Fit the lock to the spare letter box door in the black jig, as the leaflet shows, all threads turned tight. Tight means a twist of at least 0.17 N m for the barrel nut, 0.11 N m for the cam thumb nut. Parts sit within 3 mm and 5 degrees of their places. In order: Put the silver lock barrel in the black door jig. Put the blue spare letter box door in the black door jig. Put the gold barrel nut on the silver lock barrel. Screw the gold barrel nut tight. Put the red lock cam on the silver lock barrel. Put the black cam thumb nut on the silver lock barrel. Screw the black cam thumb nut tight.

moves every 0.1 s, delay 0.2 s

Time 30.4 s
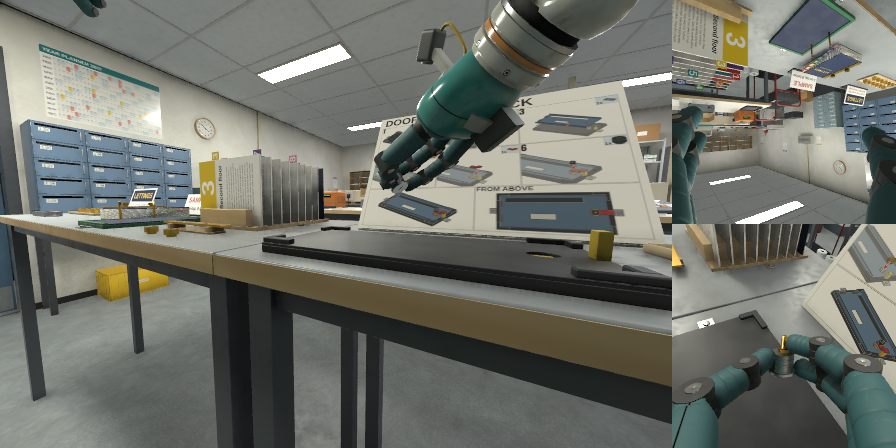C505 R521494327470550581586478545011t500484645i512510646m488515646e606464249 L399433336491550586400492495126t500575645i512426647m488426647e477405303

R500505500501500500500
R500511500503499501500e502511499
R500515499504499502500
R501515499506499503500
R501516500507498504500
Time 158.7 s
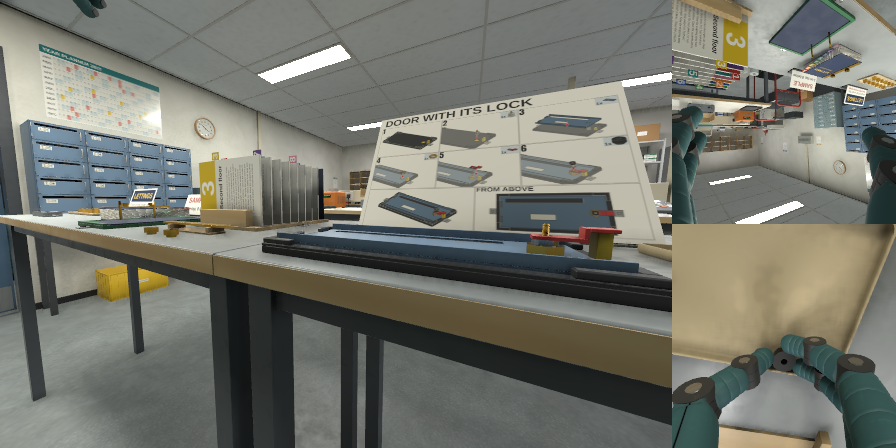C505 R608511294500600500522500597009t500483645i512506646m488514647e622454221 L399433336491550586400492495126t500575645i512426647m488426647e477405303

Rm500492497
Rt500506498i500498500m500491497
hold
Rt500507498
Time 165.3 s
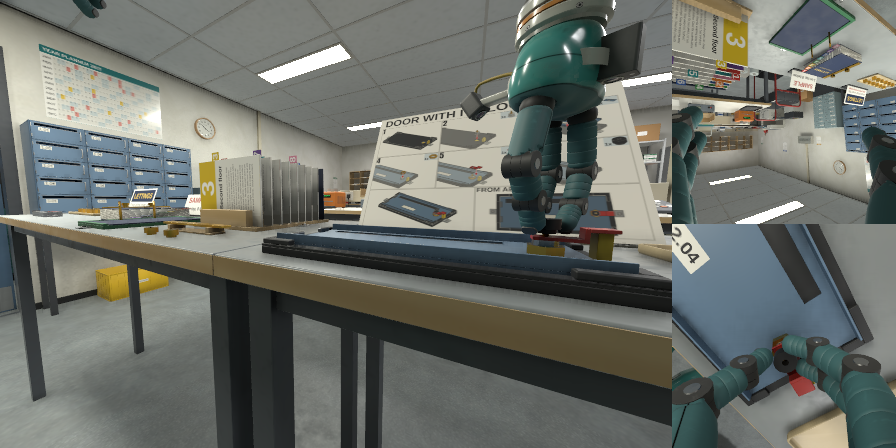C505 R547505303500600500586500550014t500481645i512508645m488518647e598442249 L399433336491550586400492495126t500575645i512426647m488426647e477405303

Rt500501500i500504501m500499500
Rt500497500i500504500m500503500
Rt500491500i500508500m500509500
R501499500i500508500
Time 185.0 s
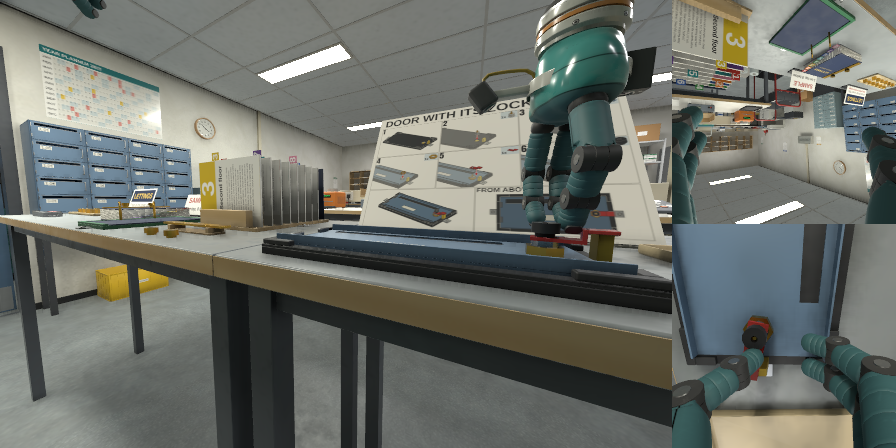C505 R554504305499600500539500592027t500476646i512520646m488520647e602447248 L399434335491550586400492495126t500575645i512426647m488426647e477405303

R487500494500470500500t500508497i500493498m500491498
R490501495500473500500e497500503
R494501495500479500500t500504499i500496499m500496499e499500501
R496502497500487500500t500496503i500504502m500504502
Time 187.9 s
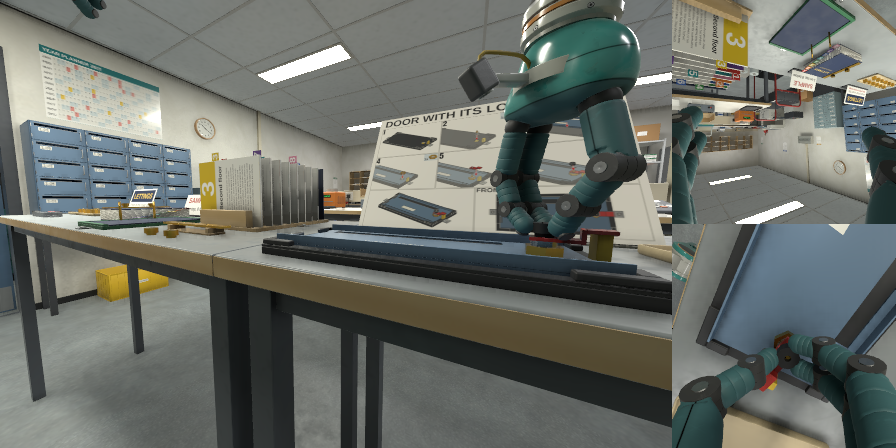C505 R548506302500600500498500600007t500488645i512512646m488513646e601449250 L399434335491550586400492495126t500575645i512426647m488426647e477405303

R500499500500517500500e498493499
R500499500500517500500
R500499500500518500500
R500499500500518500500
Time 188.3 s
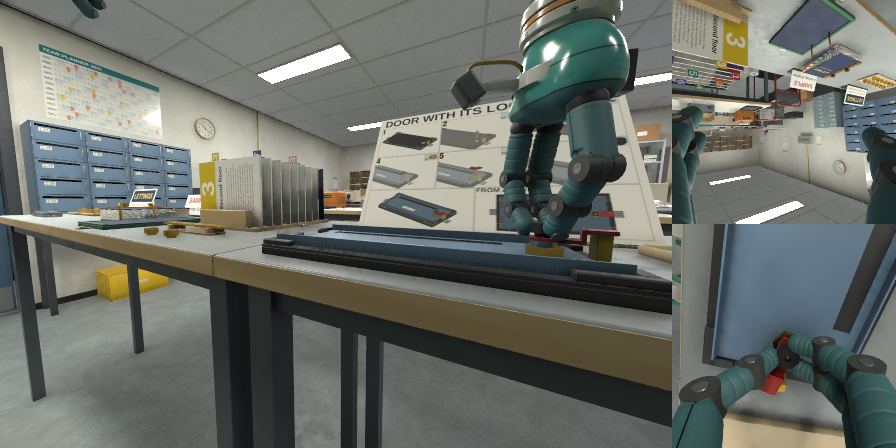C505 R548506302500600500523500597007t500488645i512512646m488513646e600447250 L399434336491550586400492495126t500575645i512426647m488426647e477405303

R500500500500517501500
R500499500500516501500
R500499500500510500500
hold
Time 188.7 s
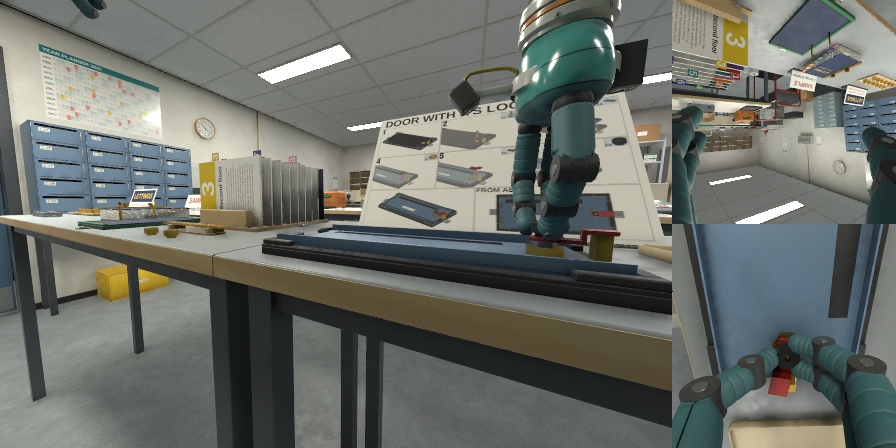C505 R547506302500600500548500588007t500488645i512512646m488513646e600446249 L399434335491550586400492495126t500575645i512426647m488426647e477405303

R500499500500501500500
hold
Rt500517492i500487495m500486494
Rt500506498i500496499m500495499
Rt500499500i500501500m500501500
Rt500498500i500502500m500502500
R500500500
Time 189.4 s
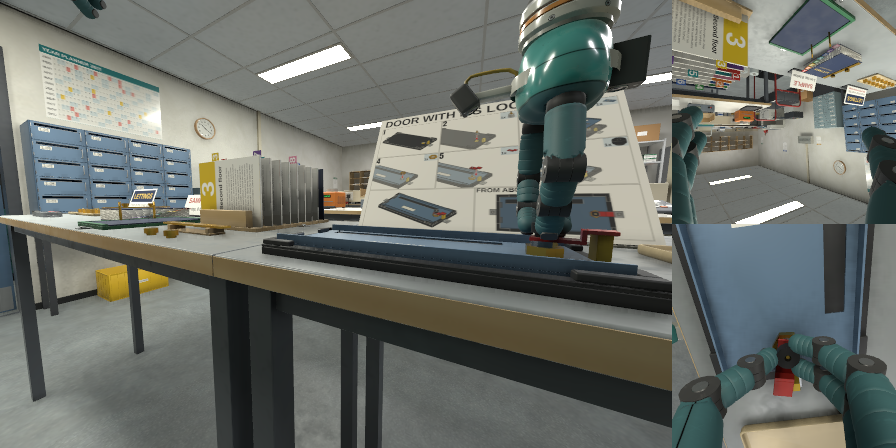C505 R547505302500600500555500583009t500486646i512512647m488514647e600446249 L399434335491550586400492495126t500575645i512426647m488426647e477405303

hold
R501500500t500497499i500503499m500503499
R502495500t500487500i500514500m500513500
R503491499t500481500i500520500m500516500
R507492497500498500500t500486500m500512500
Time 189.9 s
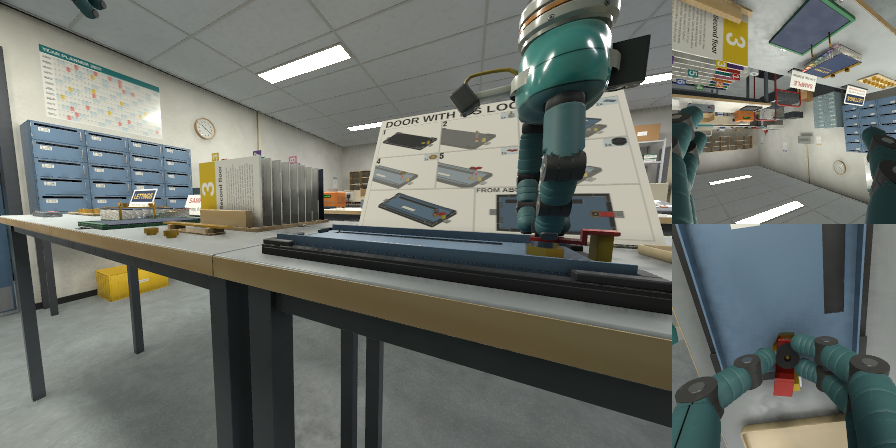C505 R547505302500600500556500583013t500484645i512514646m488516646e600446249 L399434335491550586400492495126t500575645i512426647m488426647e477405303

R511496496500497500500t500493500i500508500
R513499495500497500500t500499500i500501500
R514500495500497500500
R513503496500497500500
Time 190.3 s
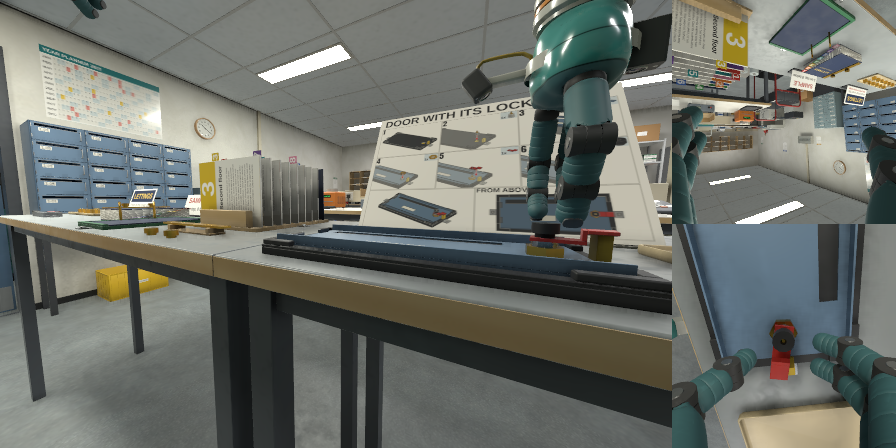C505 R550502301500600500554500584046t500468645i512532646m488530646e602445247 L399434335491550586400492495126t500575645i512426647m488426647e477405303

R511505496500498500500
R507508498
R503509500e502501498
R502506503
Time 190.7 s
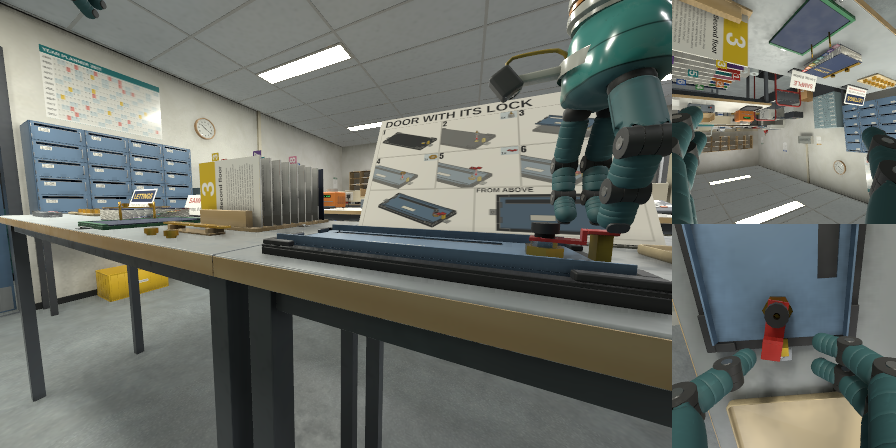C505 R556504298500600500550500586045t500468646i512531646m488531646e606447243 L399434335491550586400492495126t500575645i512426647m488426647e477405303

R503501505
R504500507
R504500507
R504500507t500505499
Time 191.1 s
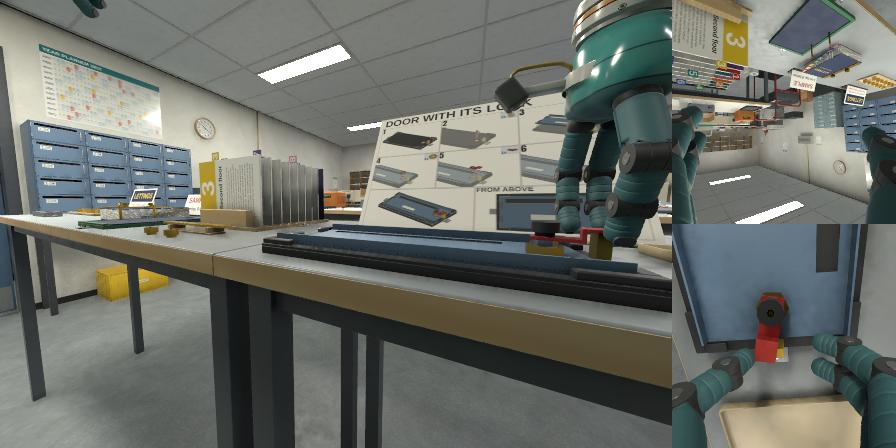C505 R557506299500600500550500587047t500467646i512531646m488531646e606446243 L399433335491550586400492495126t500575645i512426647m488426647e477405303

R504501507t500507499
R504501506t500510499
R504500506t500513498
Rt500515498
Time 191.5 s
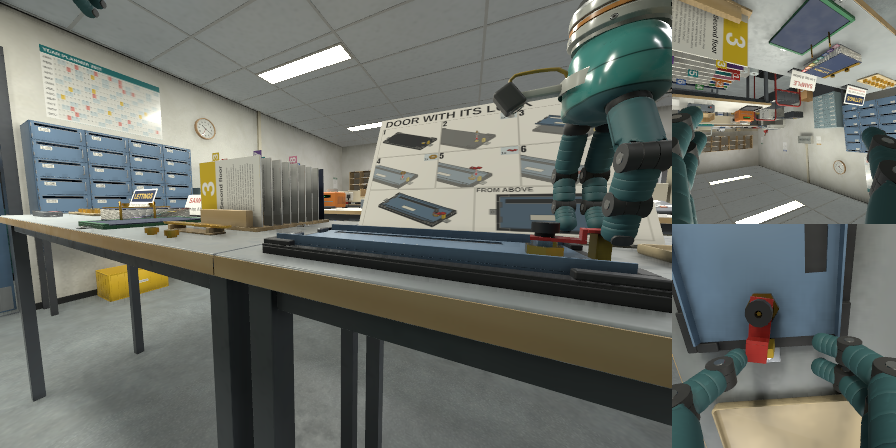C505 R558506302500600500550501587053t500460646i512531646m488531646e606447244 L399433335491550586400492495126t500575645i512426647m488426647e477405303

R503501505t500517498
Rt500519497
Rt500521497
R503500505501500499500t500522496
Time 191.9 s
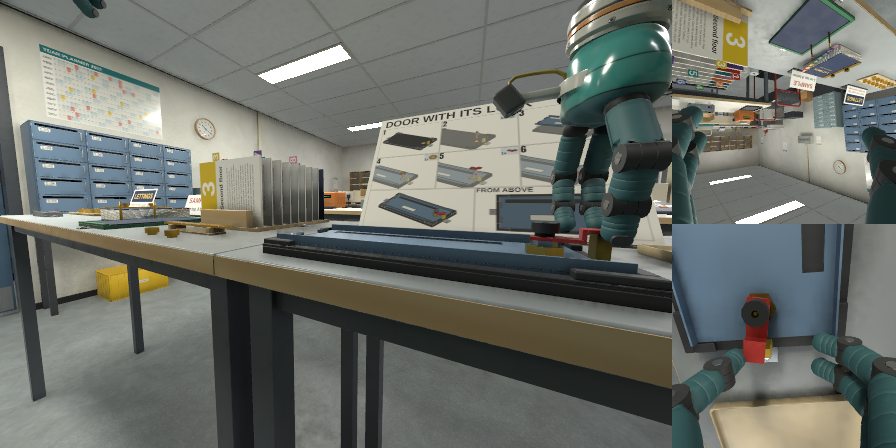C505 R559506302500600499550501587054t500459646i512531646m488531646e605447245 L399433335491550586400492495126t500575645i512426647m488426647e477405304

R504501507t500523496
R505501508t500524495
R505501508t500526495
Rt500527494
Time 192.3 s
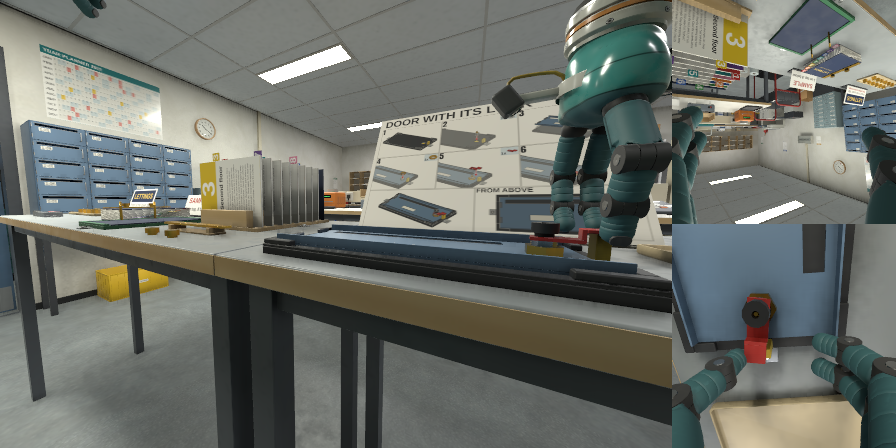C505 R559506302500600499549501587053t500461646i512531646m488531646e605447245 L399433335491550586400492494126t500575645i512426647m488426647e477405304

Rt500528493
Rt500529493
R505500508t500530492
R506500510t500530492
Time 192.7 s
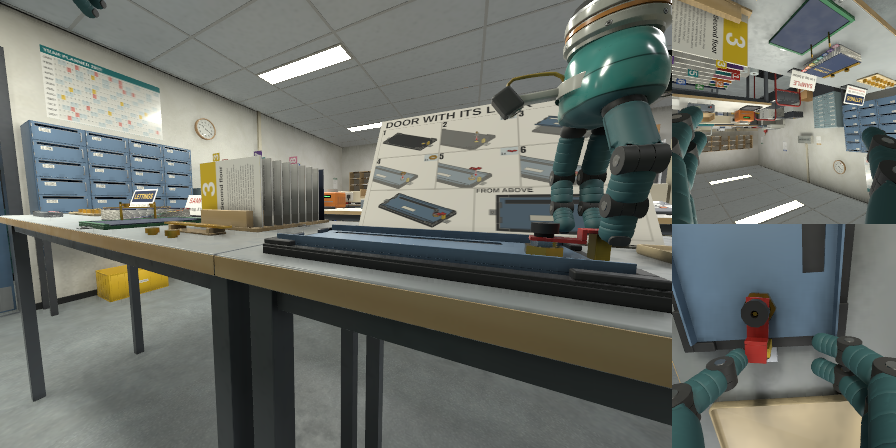C505 R559506302500600499549501587051t500462646i512531646m488531646e605447245 L399433335491550586400492494126t500575645i512426647m488426647e477405304

R506500511t500531492
Rt500532491
R505500510t500532491
Rt500532490
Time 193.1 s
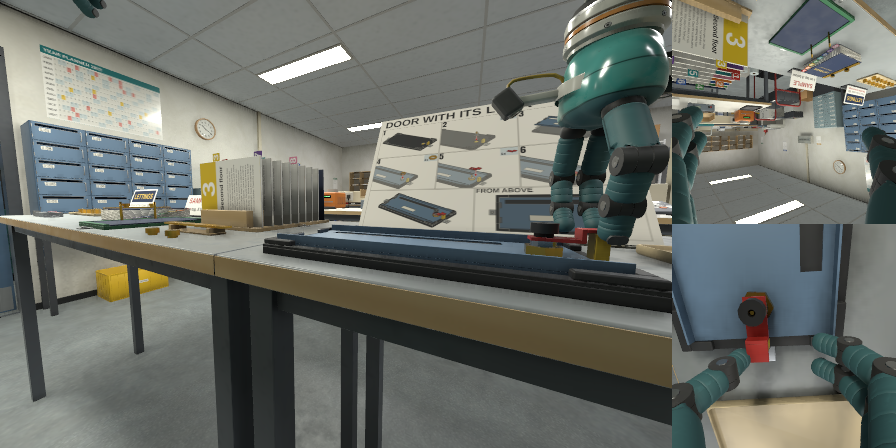C505 R559506303500600498549501587049t500464646i512531646m488531646e605448246 L399433335491550586400492495126t500575645i512426647m488426647e477405304

hold
R504500509t500533490
R502501505
R499501500
R498500498t500530489
